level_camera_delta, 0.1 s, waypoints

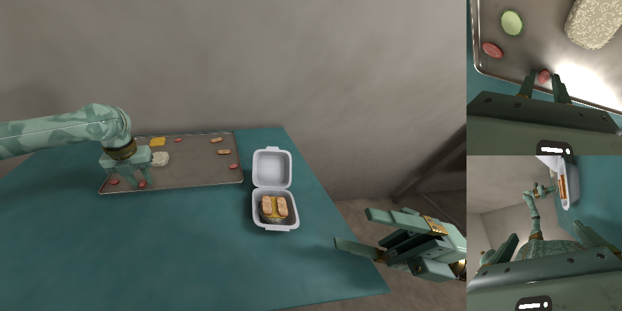R 229 299 124, -96 -1 27, -1 100 0, 110. L -286 384 312, 0 100 0, 97 0 24, 33. Base. Head 17 41. Camera 400, 0 66 75, 100 0 0

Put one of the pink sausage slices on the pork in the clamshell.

R499500501499500500500 L500501500500501500486 B500500500 E499500
